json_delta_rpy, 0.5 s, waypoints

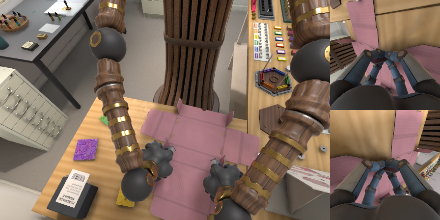R 659 9 37, -59 4 -81, -52 74 42, 2, tips 0 -10 178, 11 -1 178, -1 11 178, -12 1 177. L 674 244 37, -59 4 -81, 62 66 -42, 2, tips 0 10 178, 11 0 178, -1 -12 178, -12 -1 178. Base. Camera 863 107 728, -50 -18 -85, -26 97 -5

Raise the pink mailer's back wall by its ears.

{"right": {"position": {"x": -0.1, "y": -0.1, "z": 0.2}, "grip": 0.00, "thumb": {"thumb_x": 0.0, "thumb_y": 28.8, "thumb_z": -22.6}, "index": {"index_x": -41.8, "index_y": 0.7, "index_z": -36.2}, "middle": {"middle_x": 1.2, "middle_y": -42.9, "middle_z": -36.8}, "ring": {"ring_x": 40.9, "ring_y": -1.0, "ring_z": -35.2}}, "left": {"position": {"x": 0.7, "y": -1.1, "z": 0.7}, "grip": 0.00, "thumb": {"thumb_x": 0.0, "thumb_y": -30.3, "thumb_z": -23.3}, "index": {"index_x": -41.3, "index_y": -0.1, "index_z": -36.3}, "middle": {"middle_x": 0.8, "middle_y": 41.7, "middle_z": -36.4}, "ring": {"ring_x": 40.4, "ring_y": 2.8, "ring_z": -34.5}}, "base": {"forward": 0.1, "left": 0.1, "turn_left": 0.0}}
